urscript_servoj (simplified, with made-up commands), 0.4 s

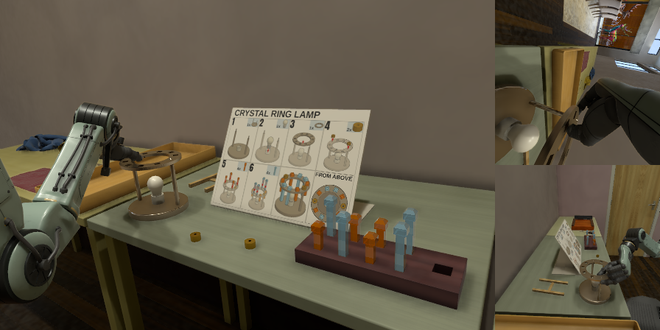R joints -46 3 119 21 -61 -93, 455 452 150, 79 36 -50, -44 89 -6, 13, tips 21 34 148, 22 78 149, 8 54 76, -13 51 67. Torso joints 630. Base. Camera 137 -530 397, 57 77 -29, 79 -61 -9
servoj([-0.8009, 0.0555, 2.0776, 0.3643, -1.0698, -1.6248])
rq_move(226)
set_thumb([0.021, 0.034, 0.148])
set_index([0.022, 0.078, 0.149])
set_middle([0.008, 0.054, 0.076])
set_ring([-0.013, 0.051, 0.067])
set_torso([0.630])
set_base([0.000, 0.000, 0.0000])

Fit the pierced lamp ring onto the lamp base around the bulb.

servoj([-0.8046, 0.0511, 2.0668, 0.3588, -1.0599, -1.6297])
rq_move(255)
set_thumb([0.021, 0.063, 0.138])
set_index([0.026, 0.051, 0.139])
set_middle([0.008, 0.053, 0.077])
